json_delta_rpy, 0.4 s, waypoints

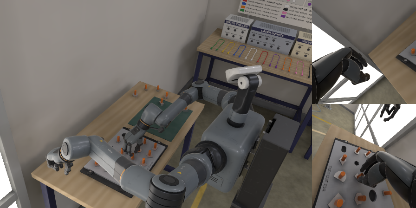R 443 111 59, -2 1 -100, 37 93 0, 13, tips 17 31 124, 25 61 125, 6 59 124, -14 43 57. L 522 456 187, 0 0 -100, -100 0 0, 23, tips 17 -27 124, 25 -66 125, 6 -66 124, -13 -40 66. Base. Camera -109 901 1043, 41 -71 -58, -82 -56 10

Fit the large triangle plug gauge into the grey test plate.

{"right": {"position": {"x": -0.3, "y": -64.4, "z": 25.0}, "rotation": {"roll": -0.1, "pitch": -0.1, "yaw": -2.9}, "grip": 0.24, "thumb": {"thumb_x": 0.0, "thumb_y": -3.9, "thumb_z": 0.1}, "index": {"index_x": 0.7, "index_y": 5.3, "index_z": -0.1}, "middle": {"middle_x": 0.0, "middle_y": 7.1, "middle_z": 0.7}, "ring": {"ring_x": 0.3, "ring_y": -2.0, "ring_z": 8.9}}, "left": {"position": {"x": -0.1, "y": 0.0, "z": 0.1}, "thumb": {"thumb_x": 0.1, "thumb_y": 0.0, "thumb_z": 0.0}, "index": {"index_x": -0.4, "index_y": -0.4, "index_z": 0.7}, "middle": {"middle_x": 0.0, "middle_y": -0.1, "middle_z": 0.0}, "ring": {"ring_x": -0.2, "ring_y": -0.4, "ring_z": -0.5}}}
